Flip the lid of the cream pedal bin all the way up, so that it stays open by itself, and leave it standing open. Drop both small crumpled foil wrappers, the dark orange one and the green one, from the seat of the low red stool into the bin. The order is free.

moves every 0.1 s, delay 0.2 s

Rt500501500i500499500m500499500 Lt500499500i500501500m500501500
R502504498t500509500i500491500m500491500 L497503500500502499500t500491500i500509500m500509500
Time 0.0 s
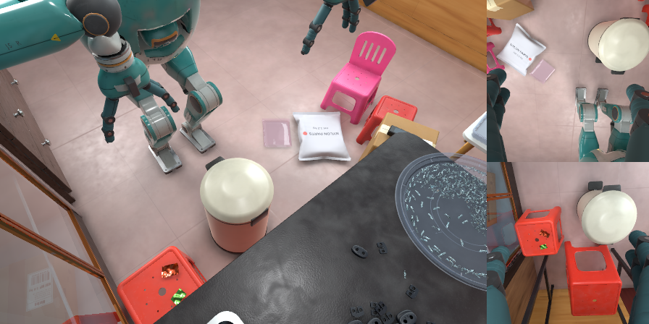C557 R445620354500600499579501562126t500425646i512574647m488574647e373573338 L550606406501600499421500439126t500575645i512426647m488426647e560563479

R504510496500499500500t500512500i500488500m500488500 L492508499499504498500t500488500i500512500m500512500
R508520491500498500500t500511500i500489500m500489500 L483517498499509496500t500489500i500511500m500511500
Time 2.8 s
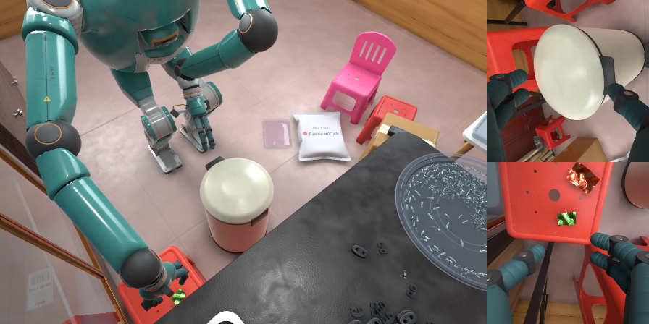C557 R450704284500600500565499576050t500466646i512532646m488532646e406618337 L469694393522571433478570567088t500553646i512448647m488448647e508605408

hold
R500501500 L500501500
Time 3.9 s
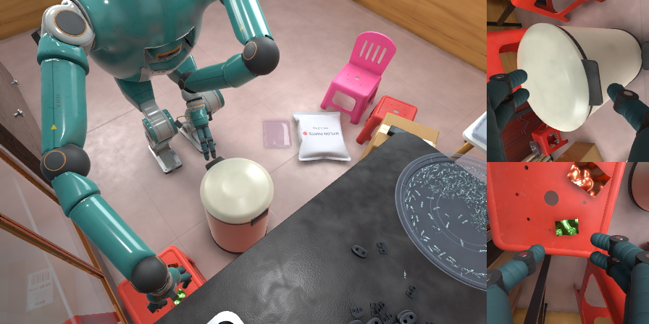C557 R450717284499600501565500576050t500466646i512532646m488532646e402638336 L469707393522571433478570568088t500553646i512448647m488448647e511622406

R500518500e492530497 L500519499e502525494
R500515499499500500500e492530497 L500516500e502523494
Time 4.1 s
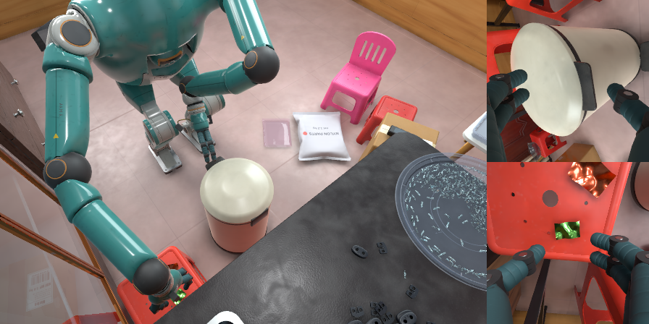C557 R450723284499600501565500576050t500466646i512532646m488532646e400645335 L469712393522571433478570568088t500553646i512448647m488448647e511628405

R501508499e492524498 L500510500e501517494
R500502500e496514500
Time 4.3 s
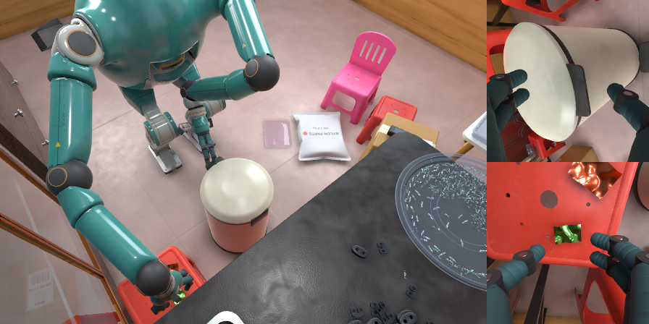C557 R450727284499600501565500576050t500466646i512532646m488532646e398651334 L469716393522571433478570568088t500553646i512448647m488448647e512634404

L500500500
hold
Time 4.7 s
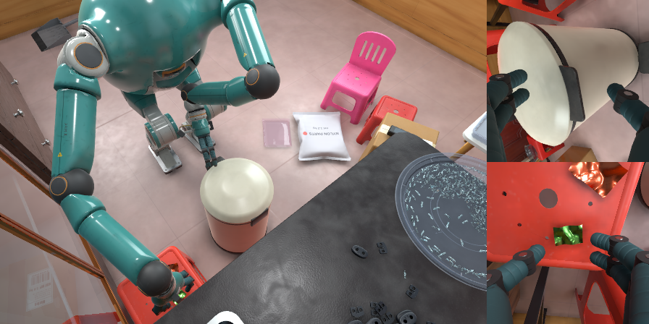C557 R450728284500600500565500576050t500466646i512532646m488532646e396658334 L469718393522571433478571567088t500553646i512448647m488448647e512637402

L503500497
L506500492499501500500
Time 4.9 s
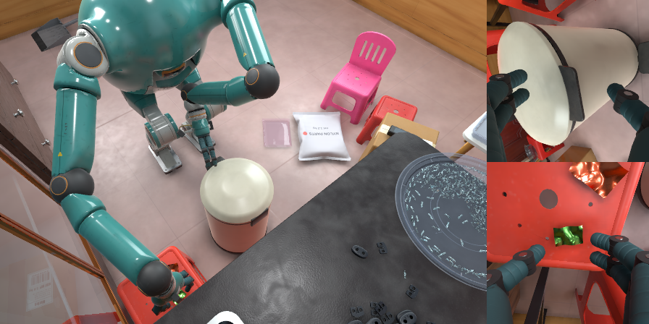C557 R450728284500600500565500576050t500466646i512532646m488532646e396658334 L469719393522571433478570568088t500553646i512448647m488448647e512638402

L510501487
L513501484
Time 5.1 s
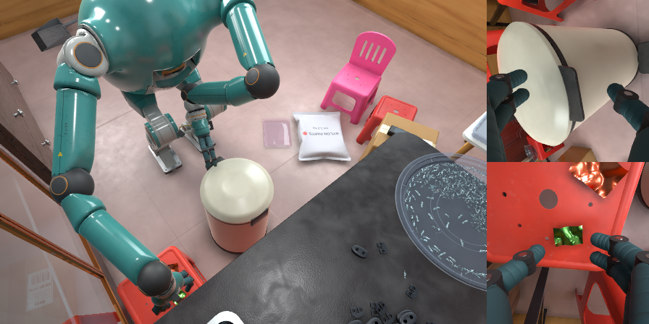C557 R450728284500600500565500576050t500466646i512532646m488532646e396658334 L470719392522571433478570568088t500553646i512448647m488448647e513637402

L513499484
L510497487500501500500
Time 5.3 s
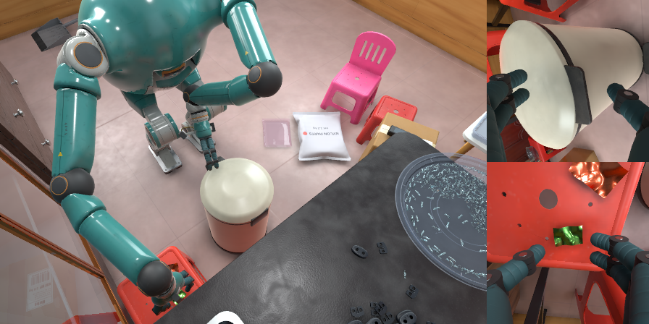C557 R450729284500600500565500576050t500466646i512532646m488532646e396658334 L471719390521570432479571567088t500553646i512448647m488448647e514636403

L506493492
L503487496
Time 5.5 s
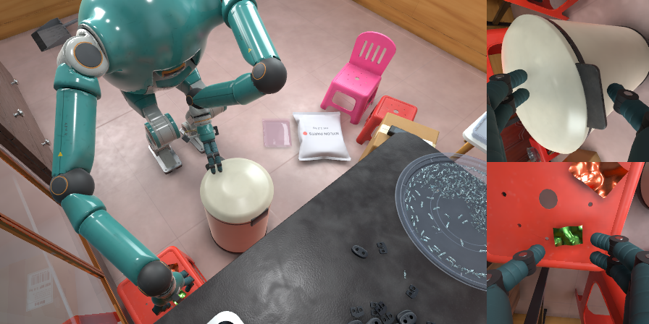C557 R450729284500600500565500576050t500466646i512532646m488532646e396658334 L474718386521570432479571567088t500553646i512448647m488448647e517633403

L502480497
L502473497499500500500t500498500
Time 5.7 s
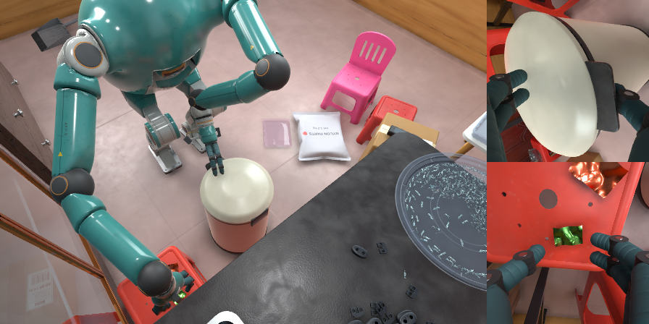C557 R450729284500600500565500576050t500466646i512532646m488532646e396658334 L476717384521570432480571567089t500554645i512448647m488448647e519631403

L503466496
L504460495498500499500
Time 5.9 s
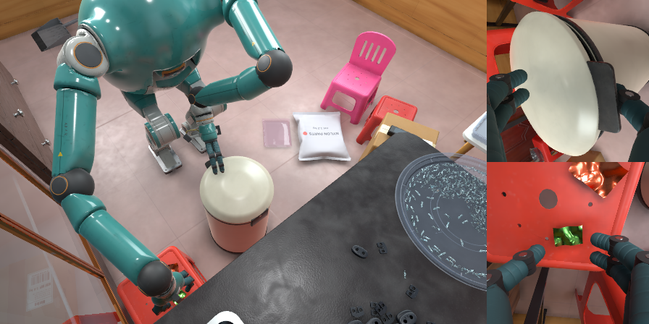C557 R450729284500600500565500576050t500466646i512532646m488532646e396658334 L476713384521570432479571567089t500555645i512448647m488448647e520627404

L506457493t500498500
L507457490498500500500
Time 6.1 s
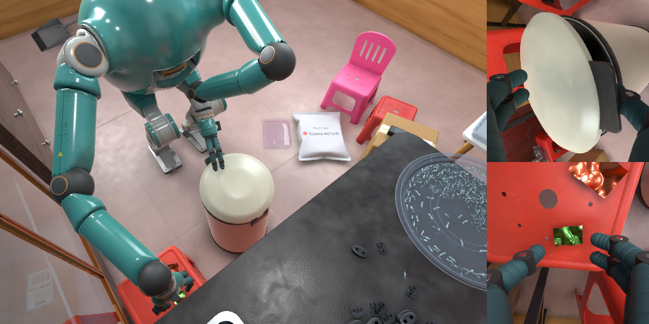C557 R450729284500600500565500576050t500466646i512532646m488532646e396658334 L477706383521570431479572567089t500554645i512448647m488448647e521621404

L509457487
L511458485499500499500
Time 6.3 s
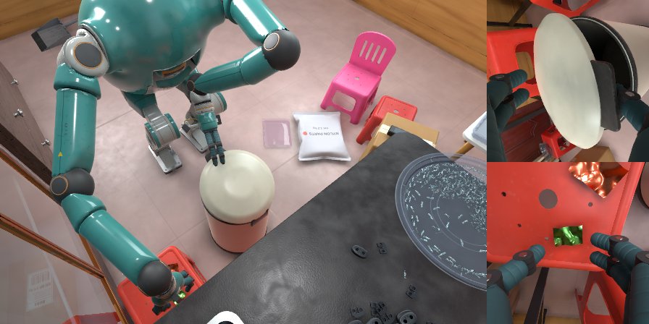C557 R450729284500600500565500576050t500466646i512532646m488532646e396658334 L478697382521569430480573566088t500553645i512448647m488448647e524613405

L513460483498500499500e522473521
L514462481e529488523
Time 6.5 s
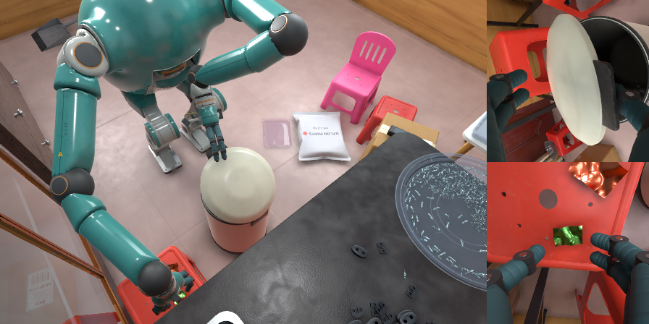C557 R450729284500600500565500576050t500466646i512532646m488532646e396658334 L480687379521568429480574565088t500553645i512448647m488448647e527605409

L517465479499500500500e531494526
L519467476498500499500e528499524
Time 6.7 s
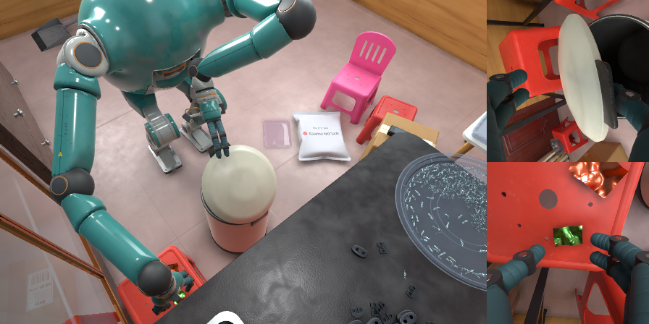C557 R450729284500600500565500576050t500466646i512532646m488532646e396658334 L482678376522567429481575564088t500553645i512448647m488448647e532598413

L520469474e525498523
L521472472498500500500e520502520
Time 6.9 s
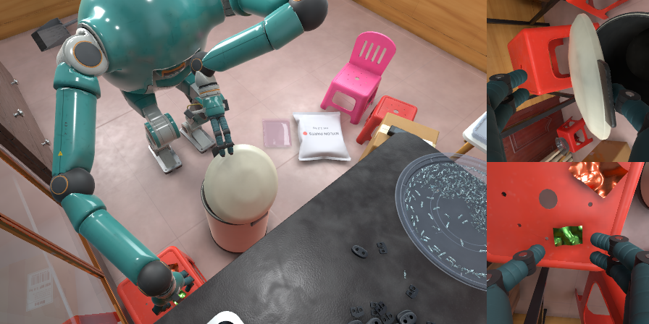C557 R450728284500600500565500576050t500466646i512532646m488532646e397658334 L485672372522566428480575563088t500553645i512448647m488448647e538596419

L522474470498500500500t500498501e517500518
L524477469498500499500
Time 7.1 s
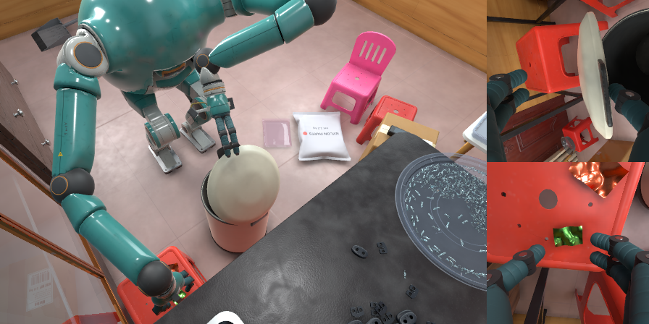C557 R450729284500600500565500576050t500466646i512532646m488532646e396658334 L490664366522565427481576562088t500553645i512448647m488448647e544596424

L525480468497500499500
L525484467
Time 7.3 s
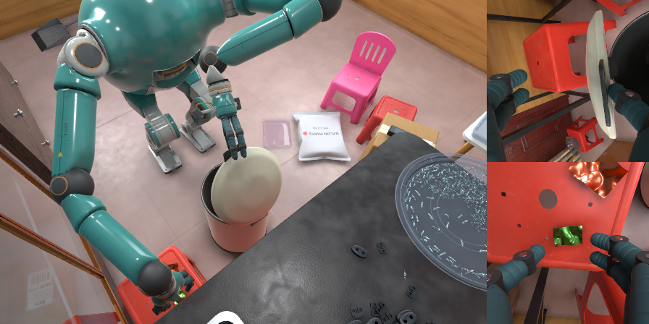C557 R450728284500600500565500576050t500466646i512532646m488532646e396658334 L495658360522564427481576561088t500553645i512448647m488448647e548596428

L525487467498500499500
L524489468498500499500
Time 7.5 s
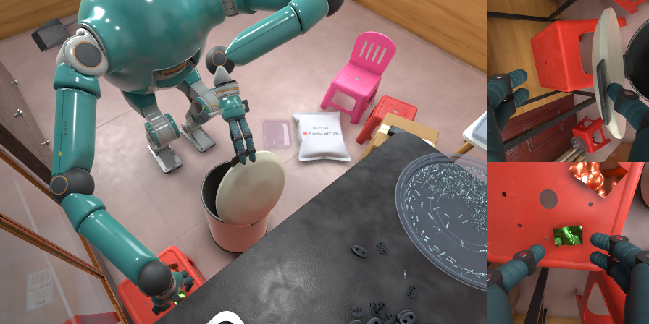C557 R450729284500600500565500576050t500466646i512532646m488532646e397658334 L500653353523563426481578560087t500552646i512448647m488448647e550595430

L522493472498500500500t500500499
L518495477498500500500e500500500
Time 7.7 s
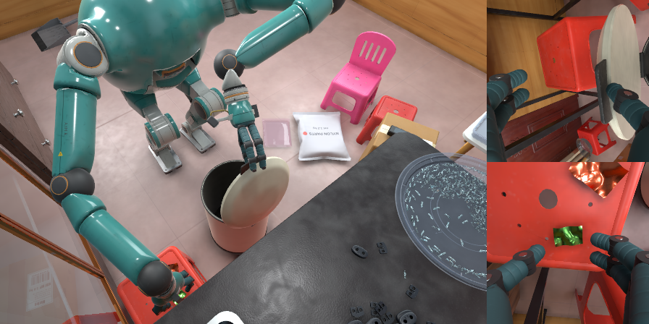C557 R450729284500600500565500576050t500466646i512532646m488532646e397658334 L504651347523562425481578560087t500552646i512448647m488448647e551595432

L513498482
L510499486t500501500
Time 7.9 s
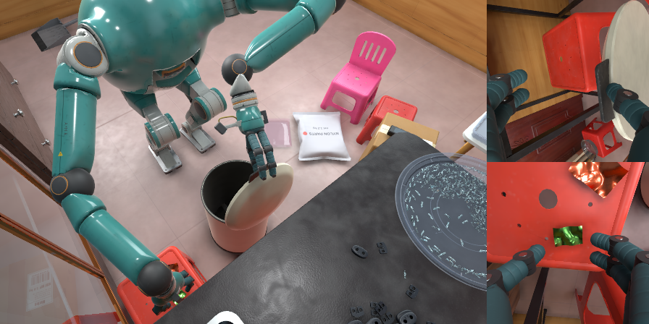C557 R450729284500600500565500576050t500466646i512532646m488532646e397658334 L511648339523561424482579558087t500552646i512448647m488448647e551596432

L508501491
L504500495499500500500
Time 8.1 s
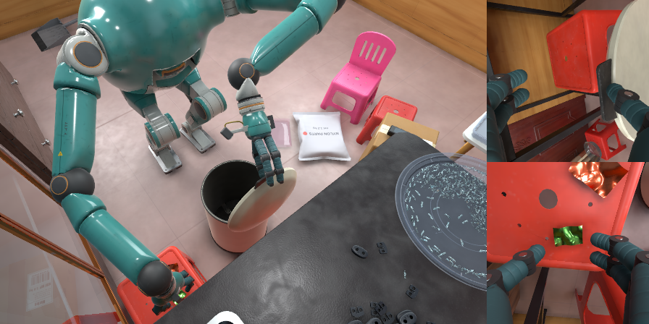C557 R450728284500600500565500576050t500466646i512532646m488532646e397658334 L514648335523560424482580558087t500552645i512448647m488448647e551596432

L501500498
hold
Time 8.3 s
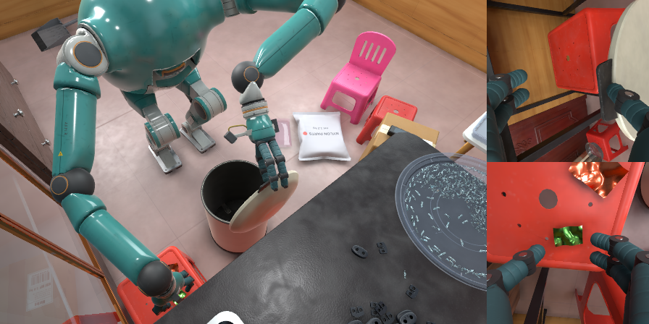C557 R450729284500600500565500576050t500466646i512532646m488532646e397658334 L516648333523560424482580558088t500553645i512448647m488448647e551596431

L501501499
hold
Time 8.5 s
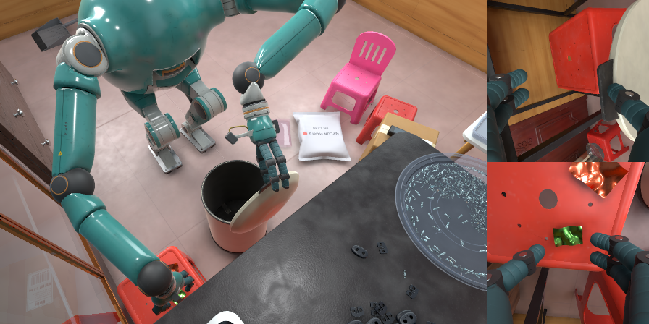C557 R450729284500600500565500576050t500466646i512532646m488532646e397658334 L516648332523560424482580557088t500553645i512448647m488448647e551596431

Rt500504500i500496500m500496500
R499502501t500505500
R499503502t500505500i500495500m500495500
R499503502t500502500i500499500m500499500
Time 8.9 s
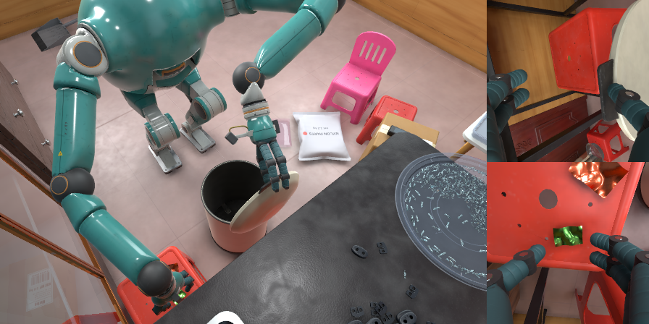C557 R450729284500600500565500576047t500467646i512531646m488531646e397658334 L516648332523560424482580557088t500553645i512448647m488448647e551596431

R499503501500500499500t500508498i500494499m500494499
R498503501t500502500i500498500m500498500
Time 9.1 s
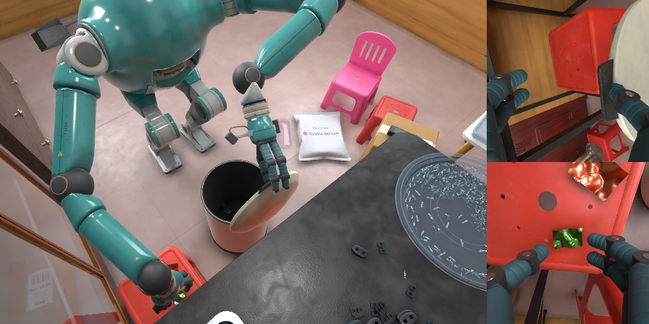C557 R450729285500600500565500576041t500470646i512529646m488529646e396658334 L516648332523560424482580557088t500553645i512448647m488448647e551596431

R498503502t500508498i500494499m500494499
R499504502t500498501i500500501m500500501
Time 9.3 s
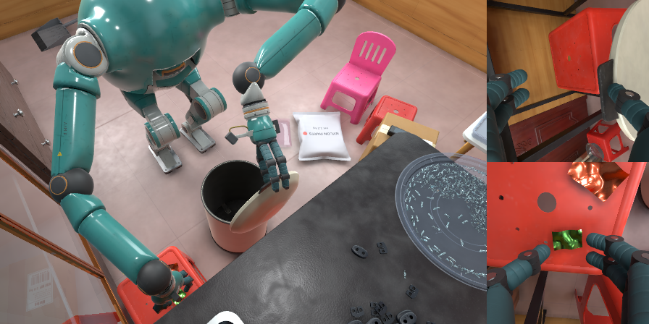C557 R450730285500600500565500576036t500473645i512527646m488527646e396658334 L516648332523560424482580557088t500553645i512448647m488448647e551596431

R499506500
R500506500
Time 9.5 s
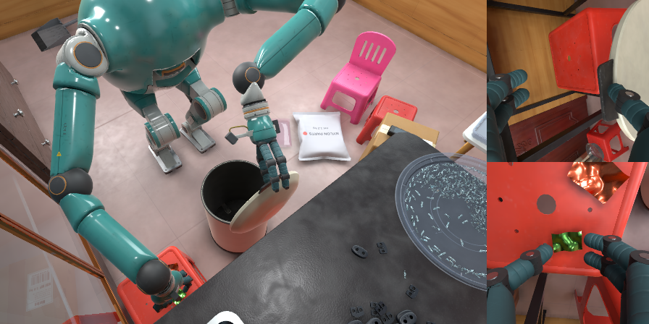C557 R450731285501600500565500576032t500476645i512525646m488525646e395659335 L516648332523560424482580557088t500553645i512448647m488448647e551596431

R500506500
R500506500 Lt500499501
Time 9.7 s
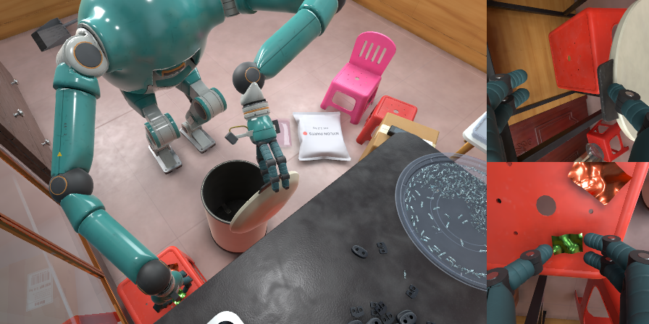C557 R449732285500600500565500576035t500474645i512525647m488525647e395659335 L516648332523560424482580557088t500553645i512448647m488448647e551596431

R500506500
R501506500
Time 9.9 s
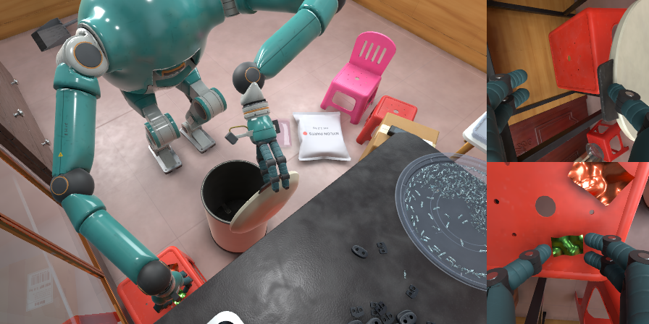C557 R449733285500600500565500576036t500473646i512526647m488526647e395660335 L516648332523560424482580557088t500553645i512448647m488448647e551596431

R500506500 Lt500499500
R500505500
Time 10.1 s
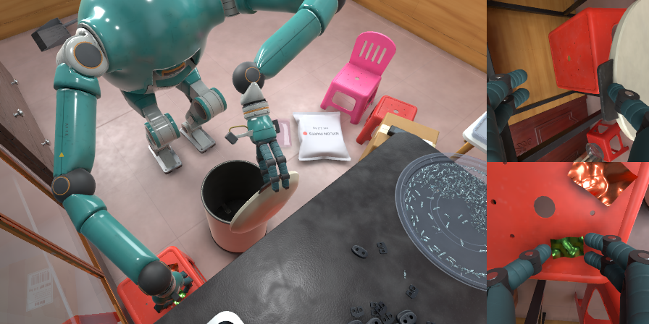C557 R449734285500600500565500576036t500473646i512526647m488526647e396660335 L516647332523560424482580557088t500553646i512448647m488448647e551596431

R500505500
R500500500 L500500500500500500500
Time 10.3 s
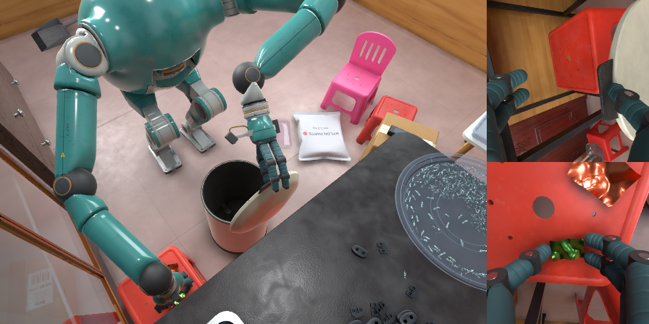C557 R449735285500600500565500576036t500473646i512526647m488526647e396661336 L516647332523560424482580558088t500553646i512448647m488448647e551596431

hold
hold
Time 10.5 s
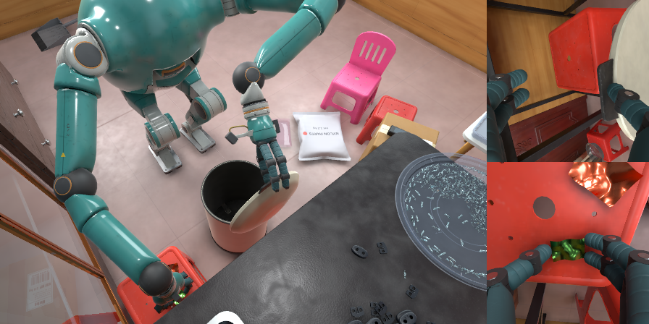C557 R449735285500600500565500576036t500473645i512526647m488526647e396661336 L516648332523560424482580557088t500553646i512448647m488448647e551596431

hold
hold
Lt500501500
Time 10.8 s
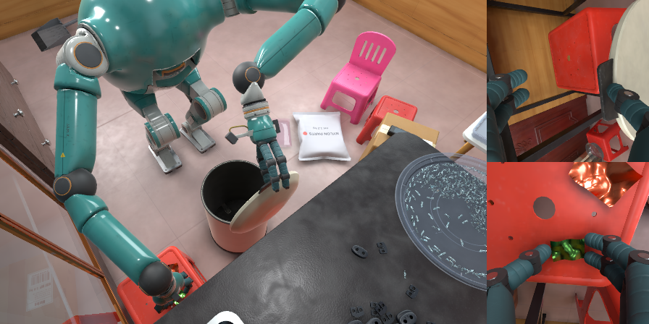C557 R449735285500600500565500576036t500473646i512526647m488526647e396661336 L516647332523560424482580558087t500553646i512448647m488448647e551596431

Rt500505500i500495500m500495500 L499500501
R501501500 L498500506500499501500
R501502500t500506500i500494500m500494500 L496500514500496501500
Rt500505500i500494500m500494500 L495500526500493502500
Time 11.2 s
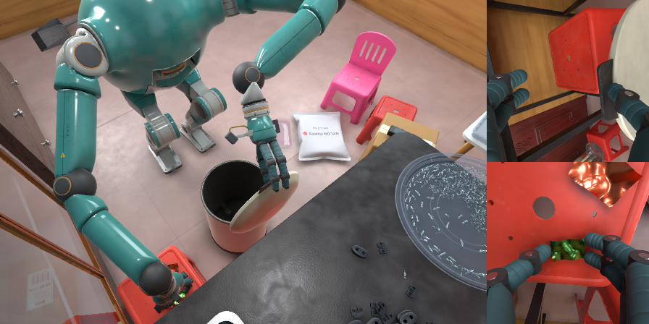C557 R449735285500600500565500576035t500473646i512525647m488525647e396661336 L516648332523560424482580558088t500553646i512448647m488448647e551596431

Rt500505500i500494500m500494500 L497500535500490504500
Rt500505500i500494500m500494500 L506500539501486505500
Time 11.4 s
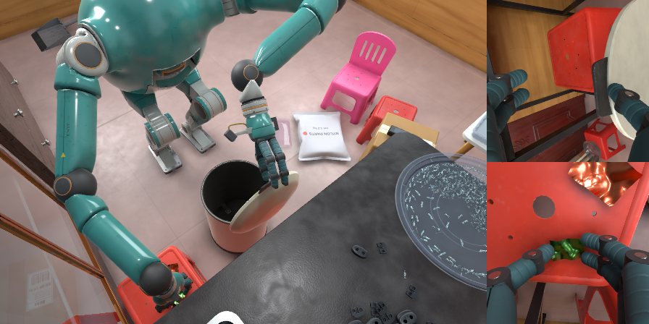C557 R449735285500600500565500576028t500477646i512521647m488521647e396661336 L515648335525561424479580557088t500553646i512448647m488448647e551596432

R500502501t500505500i500494500m500494500 L516500538501482506500
Rt500505500i500494500m500494500 L526500536501480507500
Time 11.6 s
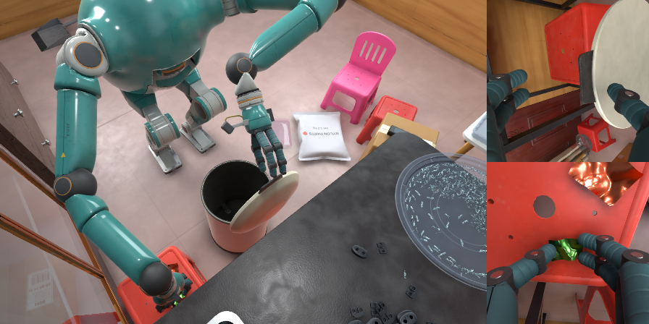C557 R449735285500600500565500576022t500479646i512518647m488518647e396661336 L514648343528561426473579555088t500553646i512448647m488448647e552595434

Rt500505500i500494500m500494500 L533500535501478508500e514506521
Rt500505500i500494500m500494500 L536499535501477508500e515506524
